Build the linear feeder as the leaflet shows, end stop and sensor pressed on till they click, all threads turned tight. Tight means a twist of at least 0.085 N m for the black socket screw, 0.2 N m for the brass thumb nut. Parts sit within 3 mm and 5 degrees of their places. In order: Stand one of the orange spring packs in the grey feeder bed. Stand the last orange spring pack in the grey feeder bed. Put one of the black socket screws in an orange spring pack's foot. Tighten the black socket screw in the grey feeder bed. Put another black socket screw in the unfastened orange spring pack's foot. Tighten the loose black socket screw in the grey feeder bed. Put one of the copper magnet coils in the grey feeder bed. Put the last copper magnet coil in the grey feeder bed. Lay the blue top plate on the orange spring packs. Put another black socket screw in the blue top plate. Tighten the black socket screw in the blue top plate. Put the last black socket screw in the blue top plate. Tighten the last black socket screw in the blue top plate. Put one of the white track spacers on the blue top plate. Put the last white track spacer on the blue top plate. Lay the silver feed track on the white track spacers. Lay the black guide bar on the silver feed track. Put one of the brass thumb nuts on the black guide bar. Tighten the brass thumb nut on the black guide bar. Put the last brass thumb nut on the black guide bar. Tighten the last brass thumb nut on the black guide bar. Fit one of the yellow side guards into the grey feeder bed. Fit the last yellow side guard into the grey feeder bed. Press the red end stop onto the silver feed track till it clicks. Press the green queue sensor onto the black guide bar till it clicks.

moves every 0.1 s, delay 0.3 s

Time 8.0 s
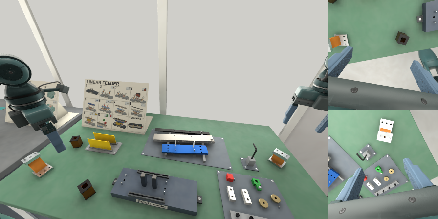C533 R619575334500600500579500439074e619521258 L415576319500600500581500441110e371544263 E511531

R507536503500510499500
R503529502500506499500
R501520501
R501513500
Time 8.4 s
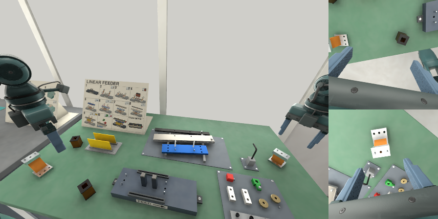C533 R625593336499600500555500417074e621530261 L415576319500600500581500441110e371544263 E511531

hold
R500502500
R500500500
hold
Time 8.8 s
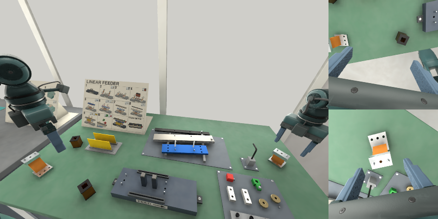C533 R626603337500600500551500414074e621534263 L415576319500600500581500441110e371544263 E511531

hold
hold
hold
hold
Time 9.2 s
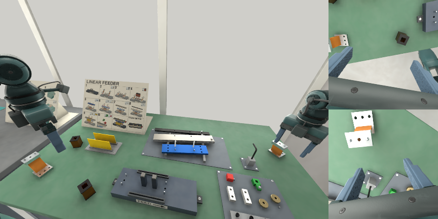C533 R626604337500600500551500414074e621534263 L415576319500600500581500441110e371544263 E511531

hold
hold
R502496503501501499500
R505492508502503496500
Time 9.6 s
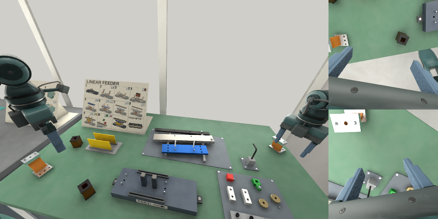C533 R626603337500600500551500414074e621534263 L415576319500600500581500441110e371544263 E511531

R512491518504505492500
R520492527506507488500
R524496532507509485500
R524499532507509483500
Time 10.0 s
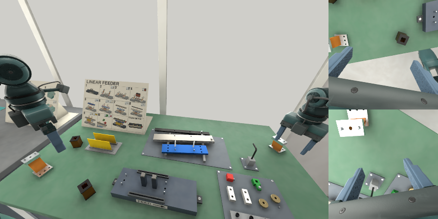C533 R627601340504600502548500412074e620533264 L415576319500600500581500441110e371544263 E511531

R520503527506508486500
R515507520505506489500
R510508512503504493500
R505507506
